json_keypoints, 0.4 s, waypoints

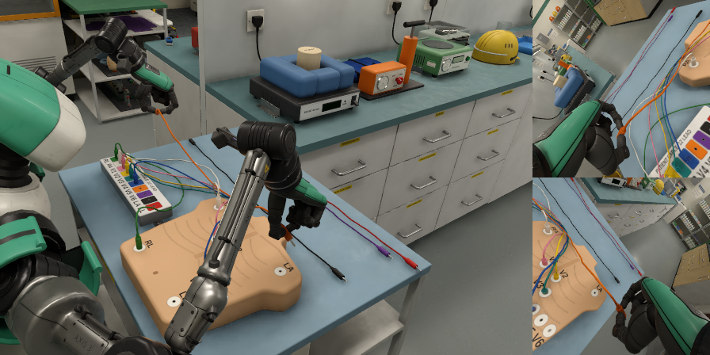R 474 -352 1038, -16 -12 -98, 95 25 -18, 1, tips 18 35 106, 18 58 108, 7 45 63, -10 43 56, -22 42 51. L 481 206 1045, -6 15 -99, -96 26 10, 0, tips 17 -37 106, 21 -59 108, 7 -45 62, -10 -43 55, -22 -42 50. Base. Camera 95 -792 1523, 51 68 -53, 82 -57 5
{"right": {"points": [492.3, -337.7, 1156.1, 463.5, -355.0, 1040.4, 483.6, -349.7, 1036.5], "thumb": [17.6, 35.3, 106.4], "index": [18.3, 57.8, 108.0], "middle": [6.8, 45.1, 62.6], "ring": [-10.0, 43.2, 55.7], "little": [-21.7, 41.7, 51.0]}, "left": {"points": [487.7, 188.8, 1163.7, 471.0, 209.0, 1046.1, 490.3, 203.7, 1044.2], "thumb": [17.2, -36.9, 105.8], "index": [21.2, -58.6, 108.0], "middle": [6.6, -45.5, 62.4], "ring": [-9.9, -42.7, 55.4], "little": [-22.0, -42.2, 50.5]}, "base": [0.0, 0.0, 0.000]}

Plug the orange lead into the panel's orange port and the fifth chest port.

{"right": {"points": [468.7, -348.2, 1139.9, 429.9, -343.5, 1026.1, 447.7, -335.3, 1022.1], "thumb": [18.6, 47.7, 99.8], "index": [21.4, 44.8, 100.0], "ring": [-10.1, 43.5, 55.4], "little": [-21.2, 41.3, 51.4]}, "left": {"points": [463.1, 194.3, 1153.5, 436.3, 188.0, 1036.3, 454.9, 181.0, 1034.1], "thumb": [19.4, -48.5, 99.4], "index": [20.9, -47.1, 101.1], "middle": [6.6, -45.1, 62.7], "ring": [-10.2, -42.4, 55.7], "little": [-21.6, -42.2, 50.5]}, "base": [0.0, -0.1, 0.000]}
